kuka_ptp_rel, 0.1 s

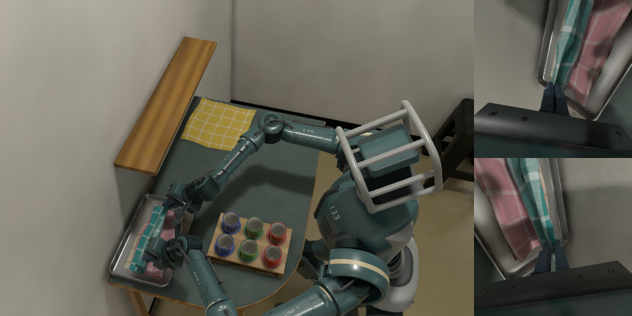R joints 91 5 -98 72 50 -69 -13, 641 28 843, 69 0 -72, 72 2 69, 9. L joints 95 46 -103 96 53 -56 -24, 632 229 846, 70 1 -72, -72 -1 -70, 2. Torso joints 251. Base. Camera 242 720 2064, 15 -61 -78, -97 -26 2

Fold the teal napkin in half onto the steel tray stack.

R: PTP_REL {A1 0.36, A2 0.22, A3 -0.51, A4 0.52, A5 1.70, A6 -0.03, A7 0.25}
R: GRIP(4.4)
L: PTP_REL {A1 -0.10, A2 0.31, A3 -0.05, A4 0.61, A5 0.87, A6 -0.35, A7 -0.10}
L: GRIP(0.0)
SET_torso({t1 -1.0})
